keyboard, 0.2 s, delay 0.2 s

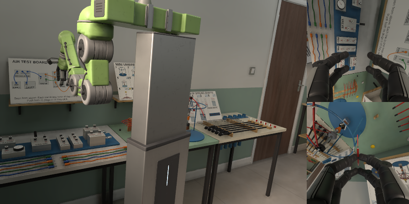R 135 281 1739, 27 85 45, -96 24 13, 0, tips 18 -6 146, 18 8 146, -18 5 145, -18 -5 145. L -498 219 1342, -21 93 31, -53 -37 76, 40, tips 18 28 147, 18 -28 146, -18 -28 147, -18 28 146. Base. Camera 639, 2 22 98, 100 -7 0

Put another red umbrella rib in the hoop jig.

R> d37 r14 w26 k4 q10 j4
